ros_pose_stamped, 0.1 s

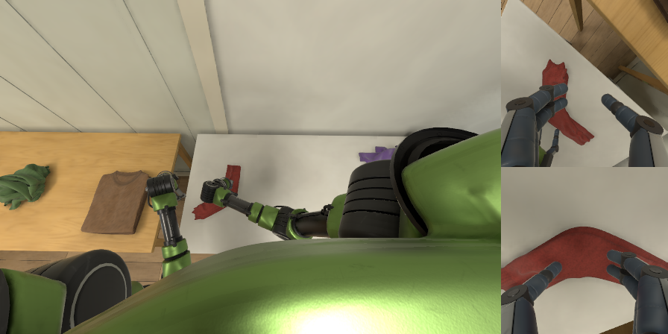R 393 41 52, 0 0 -100, -71 71 0, 65, tips 0 -42 145, 12 40 146, -12 40 146. L 427 254 181, 0 0 -100, 94 33 0, 48, tips 0 33 146, 12 -32 147, -12 -32 147. Base. Camera 92 -15 955, 42 -12 -90, -26 -97 0
right_pose: {position: {x: 0.3927, y: 0.0414, z: 0.0524}, orientation: {x: 0.383, y: -0.924, z: 0.001, w: 0.002}}
right_gripper: {position: 0.0646}
right_thumb: {thumb_x: 0.0000, thumb_y: -0.0418, thumb_z: 0.1451}
right_index: {index_x: 0.0115, index_y: 0.0402, index_z: 0.1464}
right_middle: {middle_x: -0.0115, middle_y: 0.0396, middle_z: 0.1460}
left_pose: {position: {x: 0.4269, y: 0.2542, z: 0.1812}, orientation: {x: -0.580, y: -0.815, z: 0.001, w: 0.001}}
left_gripper: {position: 0.0483}
left_thumb: {thumb_x: 0.0000, thumb_y: 0.0335, thumb_z: 0.1458}
left_index: {index_x: 0.0115, index_y: -0.0320, index_z: 0.1467}
left_middle: {middle_x: -0.0115, middle_y: -0.0319, middle_z: 0.1468}
base: {forward: 0.0000, left: 0.0000, turn_left: 0.000}

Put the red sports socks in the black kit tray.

right_pose: {position: {x: 0.3933, y: 0.0410, z: 0.0489}, orientation: {x: 0.382, y: -0.924, z: 0.000, w: 0.002}}
right_thumb: {thumb_x: 0.0000, thumb_y: -0.0422, thumb_z: 0.1450}
right_index: {index_x: 0.0115, index_y: 0.0408, index_z: 0.1464}
right_middle: {middle_x: -0.0115, middle_y: 0.0399, middle_z: 0.1461}
left_pose: {position: {x: 0.4273, y: 0.2541, z: 0.1808}, orientation: {x: -0.580, y: -0.815, z: 0.001, w: 0.001}}
left_gripper: {position: 0.0486}
left_thumb: {thumb_x: 0.0000, thumb_y: 0.0338, thumb_z: 0.1457}
left_index: {index_x: 0.0115, index_y: -0.0323, index_z: 0.1468}
left_middle: {middle_x: -0.0115, middle_y: -0.0316, middle_z: 0.1469}
